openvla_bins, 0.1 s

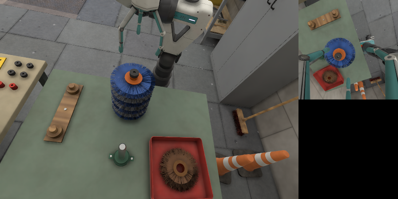R -38 -210 575, -17 52 84, 81 -40 42, 140, tips 0 -77 199, 66 38 200, -66 38 200. Base. Camera 782, 17 -52 -84

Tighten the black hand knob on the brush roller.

done
